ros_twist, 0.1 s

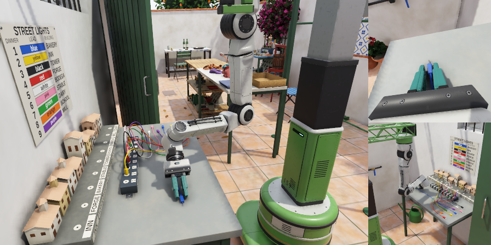R 614 282 20, -4 82 -57, 100 4 0, 21. Base. Camera 681 929 562, -12 -92 -38, -99 15 -3

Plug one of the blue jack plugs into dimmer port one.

twist: {linear: {x: 0.002, y: 0.003, z: -0.005}, angular: {x: 0.00, y: 0.00, z: 0.00}}
gripper: {position: 0.000}
cmd_vel: {linear: {x: 0.000, y: 0.000}, angular: {z: 0.00}}
